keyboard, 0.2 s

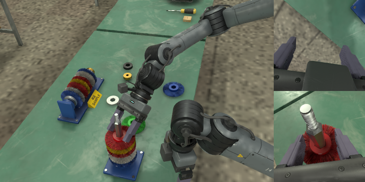R -99 671 541, -53 60 -59, -74 0 67, 61. L 61 661 391, -12 99 -3, -23 0 97, 94. Base. Camera 850, -4 67 74, 100 6 0

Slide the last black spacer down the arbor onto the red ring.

R> d11 r4 w13
